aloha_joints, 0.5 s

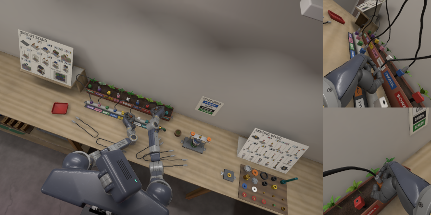R joints -12 42 -16 47 -38 -32 123, 756 -24 114, 67 53 -51, 64 -77 4, 13, tips 18 28 107, 17 67 108, 6 43 75, -10 41 64, -22 39 59. L joints 2 26 -45 54 111 66 5, 650 151 64, 97 -8 -21, -9 -99 -4, 0, tips 25 -40 105, 18 -60 107, 7 -45 62, -10 -43 55, -22 -42 51. Torso joints 568. Base. Camera -73 -116 1471, 53 3 -85, 29 -94 15
[0.038, 0.451, -0.791, 0.950, 1.934, 1.153, 0.082, 0.00, 0.025, -0.040, 0.105, 0.018, -0.060, 0.107, 0.007, -0.045, 0.062, -0.010, -0.043, 0.055, -0.022, -0.042, 0.051, -0.211, 0.737, -0.276, 0.817, -0.665, -0.564, 2.139, 0.13, 0.018, 0.028, 0.107, 0.017, 0.067, 0.108, 0.006, 0.043, 0.075, -0.010, 0.041, 0.064, -0.022, 0.039, 0.059, 0.568, 0.000, 0.000, 0.000]

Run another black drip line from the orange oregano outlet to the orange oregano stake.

[0.026, 0.454, -0.793, 0.916, 1.942, 1.150, 0.107, 0.00, 0.022, -0.064, 0.083, 0.026, -0.030, 0.084, 0.007, -0.045, 0.062, -0.010, -0.043, 0.055, -0.021, -0.042, 0.051, -0.212, 0.742, -0.275, 0.808, -0.668, -0.559, 2.144, 0.13, 0.018, 0.028, 0.106, 0.017, 0.066, 0.108, 0.006, 0.044, 0.076, -0.010, 0.040, 0.065, -0.021, 0.039, 0.059, 0.567, 0.000, 0.000, 0.000]
